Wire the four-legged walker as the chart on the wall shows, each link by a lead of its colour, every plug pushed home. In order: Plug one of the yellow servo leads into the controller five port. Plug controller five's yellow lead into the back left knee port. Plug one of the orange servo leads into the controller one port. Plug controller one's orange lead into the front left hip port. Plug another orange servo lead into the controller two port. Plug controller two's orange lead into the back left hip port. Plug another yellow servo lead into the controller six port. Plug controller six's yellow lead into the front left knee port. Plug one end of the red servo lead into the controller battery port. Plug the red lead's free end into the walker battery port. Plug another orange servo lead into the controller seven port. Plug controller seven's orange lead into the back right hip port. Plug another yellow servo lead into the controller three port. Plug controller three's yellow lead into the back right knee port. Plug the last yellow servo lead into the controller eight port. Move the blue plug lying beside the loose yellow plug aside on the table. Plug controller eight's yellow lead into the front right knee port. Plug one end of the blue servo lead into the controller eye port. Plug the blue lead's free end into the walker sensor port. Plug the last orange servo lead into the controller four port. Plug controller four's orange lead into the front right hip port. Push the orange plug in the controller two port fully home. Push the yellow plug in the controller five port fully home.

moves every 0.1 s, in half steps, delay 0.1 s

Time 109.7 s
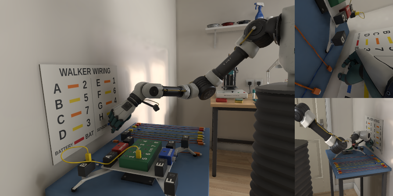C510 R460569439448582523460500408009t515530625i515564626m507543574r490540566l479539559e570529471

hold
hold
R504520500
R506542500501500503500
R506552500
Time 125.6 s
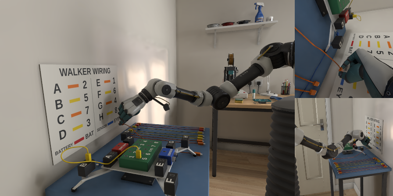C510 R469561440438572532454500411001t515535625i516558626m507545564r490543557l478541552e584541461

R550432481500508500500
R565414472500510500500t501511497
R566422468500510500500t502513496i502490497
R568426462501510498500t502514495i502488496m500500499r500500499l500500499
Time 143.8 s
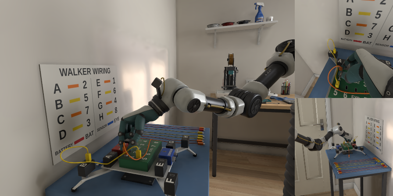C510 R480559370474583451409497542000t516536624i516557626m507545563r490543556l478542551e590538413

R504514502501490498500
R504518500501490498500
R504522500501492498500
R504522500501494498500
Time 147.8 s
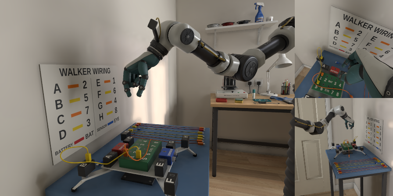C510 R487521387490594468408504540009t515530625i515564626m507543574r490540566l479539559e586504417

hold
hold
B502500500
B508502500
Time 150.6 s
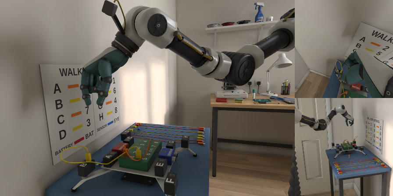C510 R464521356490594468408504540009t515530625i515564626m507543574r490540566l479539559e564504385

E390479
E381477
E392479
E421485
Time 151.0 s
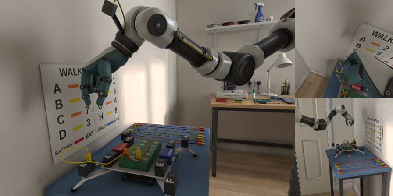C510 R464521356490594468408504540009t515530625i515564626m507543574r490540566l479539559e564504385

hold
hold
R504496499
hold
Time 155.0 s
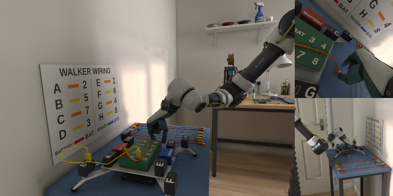C510 R508575413511599505414507551009t515530625i515564626m507543574r490540566l479539559e593535440

R502518498
R502508500
R502500500
hold
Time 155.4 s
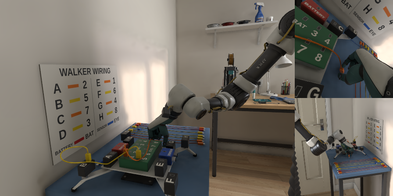C510 R508579413511599505414507551009t515530625i515564626m507543574r490540566l479539559e594536439

hold
Rt500506500i501494500
hold
Rt500506500i501494500
Rt499506500i500494500
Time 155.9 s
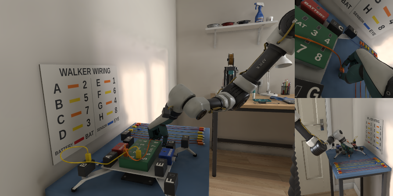C510 R508578413511599505414507551001t515535625i516559626m507543574r490540566l479539559e594536439

Rt499506500i500494500
Rt501505498i501495498
Rt502510495i502489495m500500497r500500498l500500498
Rt502516493i503484493r500500497l501500497
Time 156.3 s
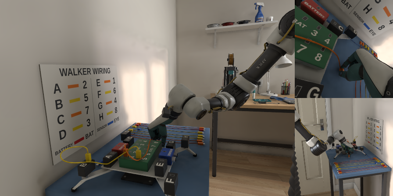C510 R508578413511599505414507551000t515537626i516557627m507543574r490540566l479539559e594536439

Rm500500497r500500497
Rt502516494m500500497r500500497l501501497
Rm500500497r500500497
Rm500500497r500500497l500500498
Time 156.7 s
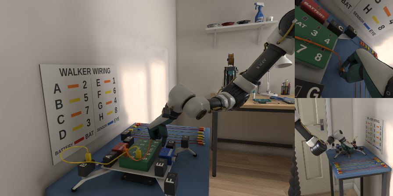C510 R508578413511599505414507551000t515538624i516556625m507543570r490540561l479540555e594536439

Rm500500497r500500497l500500498
R502494498
R499484496m500500497r500501498l500501498
R496468493
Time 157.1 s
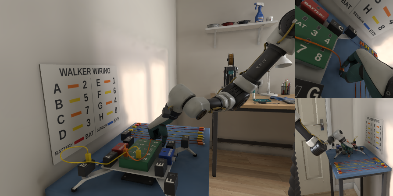C510 R508578413511599505414507551000t515538624i516556625m507544566r490540558l479540553e594536439

R485444481498498502500
R476424468498496500500m500501498r499501499l500501499
R465412455498490500500
R459410446496484501500
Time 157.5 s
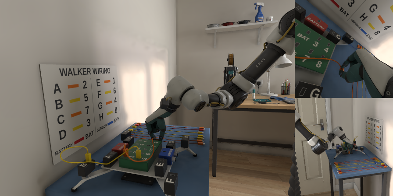C510 R505569410510599504413507550000t515538624i516556625m507544564r490541557l478541552e590534437

R458416442497478503500t502515495r500501499
R458418442497476503500
R458418440497474505500
R455418438497474507500
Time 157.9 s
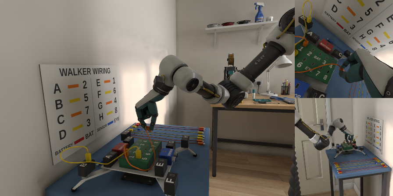C510 R496552398509600503407507537000t515538624i516556625m507545563r490542556l478542551e581531425

R457420436498472509500
R457420436496472509500
R456420434496470509500
R459422435495470507500
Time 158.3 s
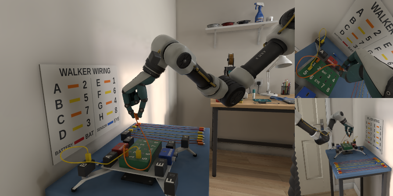C510 R485535384503600502401502516000t515538624i516556625m507545563r490542556l478542551e571523408

R458420434494468508500
R461422435492468508500
R462420433489466507500
R464422430489466505500
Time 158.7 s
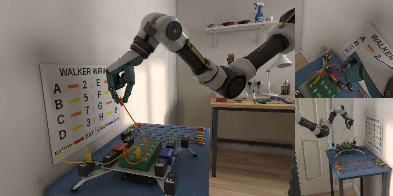C510 R477522372499600499400499497000t515538624i516556625m507545563r490542556l478542551e566515399

R468422429488466503500
R473424426488466503500
R482428422486466501500
R497440423487466497500
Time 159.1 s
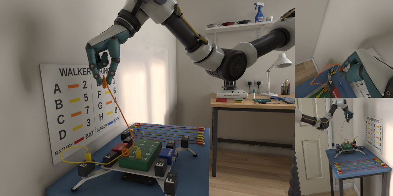C510 R470507357499600491404496473000t515538624i516556625m507545563r490542556l478542551e560499389

R523476431487464495500
R549518444488464494500
R564558473488466492500
R567572497488466490500
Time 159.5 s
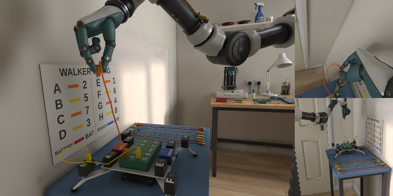C510 R473502343505598483413496450000t515538624i516556625m507545563r490542556l478542551e559491384

R566580520490466490500
R564582529492464490500
R564584537492464490500
R564584539492466490500
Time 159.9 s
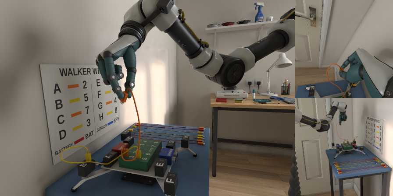C510 R486517344516596478427497432000t515538624i516556625m507545563r490542556l478542551e562507396

R563584541494470491500
R559582542494472491500
R557586545494472493500t503515495r500501500
R552586542493476495500
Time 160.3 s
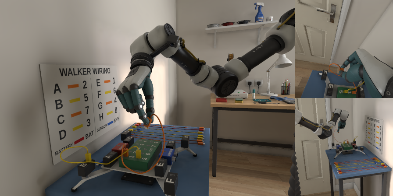C510 R498534352526594478444497417000t515538624i516556625m507545563r490542556l478542551e567517413

R542578534495484497500
R532568526498490498500
R520548514
R510530506500498498500
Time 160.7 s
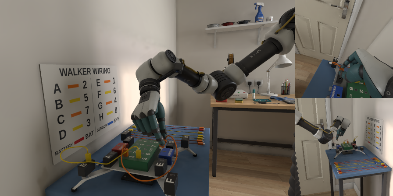C510 R506551359531593479455495411000t516538624i516556625m507545563r490543556l478542551e572522424

R504510501
R504502501
hold
hold
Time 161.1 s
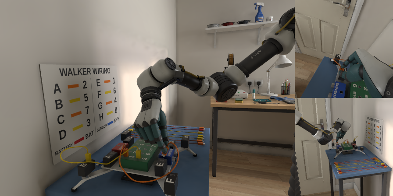C510 R507555360532592479455495411000t516538624i516556625m507545563r490543556l478542551e573523425

hold
hold
R500506500495494505500
R500516498492488508500
R498518500
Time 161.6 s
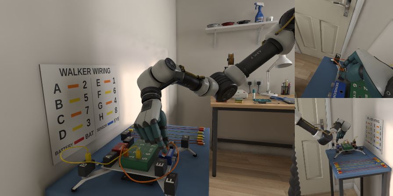C510 R507556360531593478457494410000t516538624i516556625m507545563r490543556l478542551e573523425

R498510500
R497502503
R495502503500500500500
R491502504
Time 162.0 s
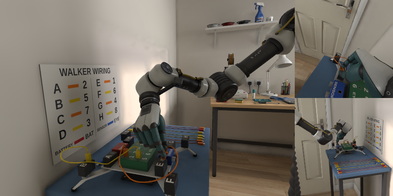C510 R506558360530593477460490409000t516538624i516556625m507545563r490543556l478542551e572523424

R491502504
hold
hold
hold
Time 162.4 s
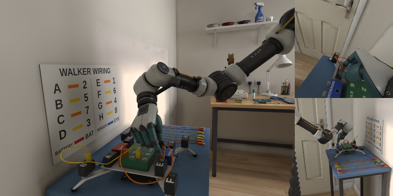C510 R504558361530592477461490409000t517538624i516556625m507545563r490543556l478542551e571522423

Rt501519493i503481492
R502500502500500500500t502529487i505471485
R502502502496500501500t503533484i507468482
R503502503495498503500t503533483i507467481
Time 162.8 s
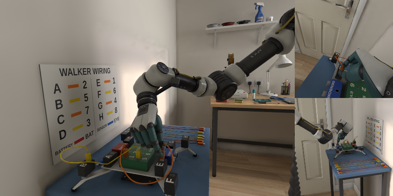C510 R504558361530592476461489409000t517538624i516556625m507545563r490543556l478542551e571522423

R503502503495498503500
R503504503
R502504502
R502506502
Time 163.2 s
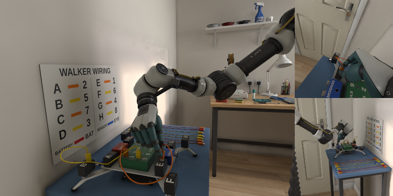C510 R504559361529592473462486409000t517539624i516556625m507545563r490543556l478542551e572522425

R502506502502500500500
hold
hold
R504506501502496500500t502532484
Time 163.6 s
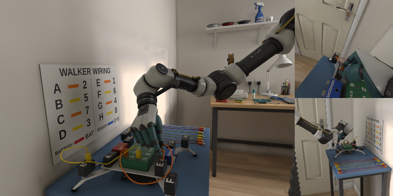C510 R504559361529592474462486409000t517539624i516556625m507545563r490543556l478542551e572522425

R504506501502494500500
R504508501
R502510502502498500500
R504512501502498500500
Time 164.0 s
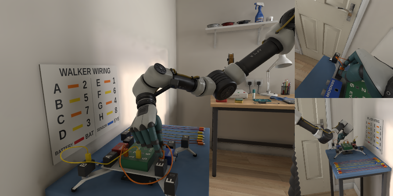C510 R504559361530592474465486408000t517539624i516556625m507545563r490543556l478542551e571521423

R504512501
R504512501502498500500
Rt501532484
hold
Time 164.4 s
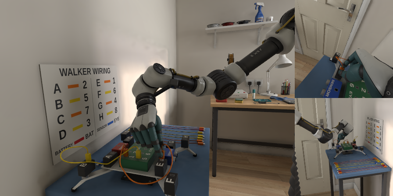C510 R504559361530592475466485407000t517539624i516556625m507545563r490543556l478542551e571521423

hold
hold
R504512501502502500500
R504512501502504500500
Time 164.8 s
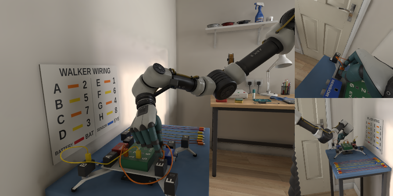C510 R504559361530592475466485407000t517539624i516556625m507545563r490543556l478542551e570521423

R504514501
R504516501502500500500
R504518501
Rt500531484i507466480
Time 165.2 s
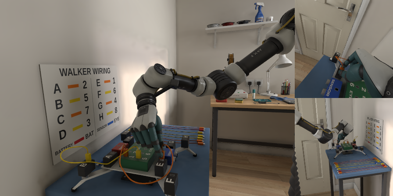C510 R504559361530592474465485407000t517539624i516556625m507545563r490543556l478542551e571521423

R502514500
hold
hold
hold
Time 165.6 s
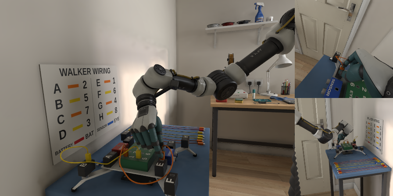C510 R504560361530592474465485407000t517539624i516556625m507545563r490543556l478542551e571521423

R502512498
R502514498
R502516500
R502518500502498500500
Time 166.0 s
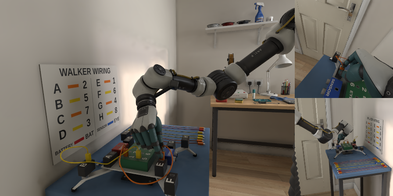C510 R504560361530592475465486407000t517539624i516556625m507545563r490543556l478542551e571521423

hold
hold
Rt499531485
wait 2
R503504497t498516494i503481492
R503496497t500501500i500499500
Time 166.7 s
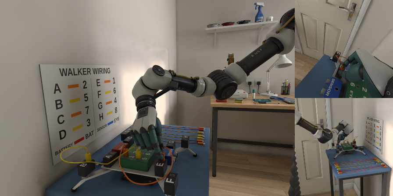C510 R504560361530592475466486407000t517538624i516556625m507545563r490543556l478542551e571521422

R502494498t500498500i500502500
R502494498t500497500i500504500
R504484499t500498499
R506468501i500502500
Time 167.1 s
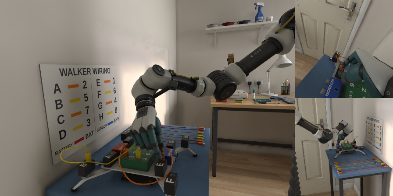C510 R504560361530592476466486407002t517535625i516559625m507545563r490543556l478542551e571521422

R506442499501500504500
R507418496502502508500t500499500m500500502r500499501l500499501
R508404490505504515500t499499501m500499505r500500503l500500503
R510404488509508523500t498499501m500499504r500498506l500499503
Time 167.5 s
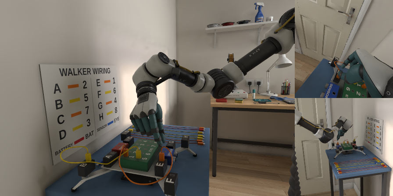C510 R504545360525594477466486407003t517534624i516560626m507544565r490542558l478541552e570519427

R511402485511508530500i499500500m500499507r500499503l501497504
R513404495511506532500r500497504l501498504
R520426526513502530500m499500505r500498503l501499503
R526460560515498523500r500499503
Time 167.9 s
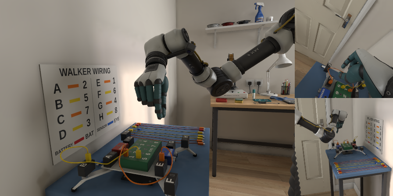C510 R505529359506598483464486408003t515533625i515561626m507543572r490540563l479539557e570518430

R528498578514496517500r500500502l500500502
R523518577511494512500
R519518555506496507500m500500501r500501501
R513506532r500501501
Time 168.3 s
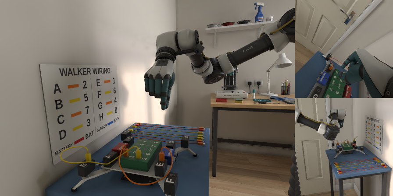C510 R509529374494600492468491406003t515533625i515561626m506543574r490539565l479539559e573508452

R509498512
hold
R502498498
R500498498
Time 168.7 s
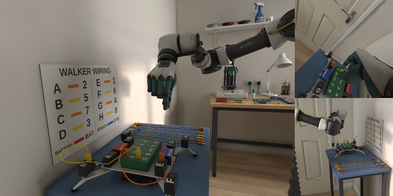C510 R511530377494599492468491406003t515533625i515561626m506543574r490540566l479539559e574497461

hold
B498499499
B493494496
B486488492
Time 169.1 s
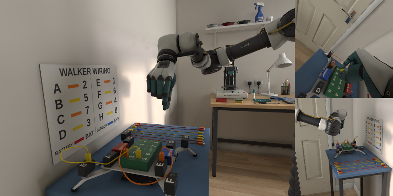C510 R511530378494600492468491406003t515533625i515561626m506543574r490540566l479539559e574498461

B479483488
B473479485
B470476483
B469475482
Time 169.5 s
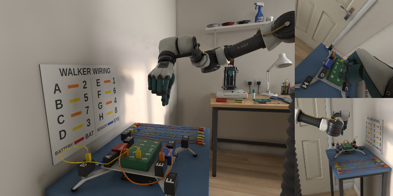C510 R513530399493599492464490407003t515533625i515561626m506543574r490540566l479539559e580496480

B470476482
B474479485
B480483488
B487489492
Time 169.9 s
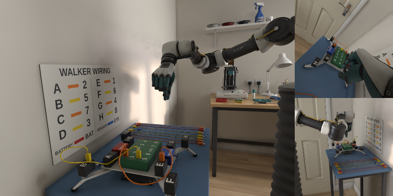C510 R516530420493599492460490409003t515533625i515561626m506543574r490540566l479539559e587498497

B494495496
hold
hold
hold
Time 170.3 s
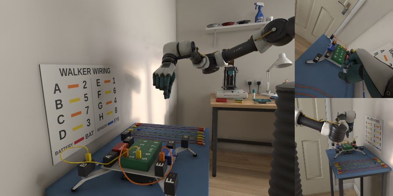C510 R517530422493599493459490409003t515533625i515561626m506543574r490540566l479539559e588498499

hold
hold
hold
hold
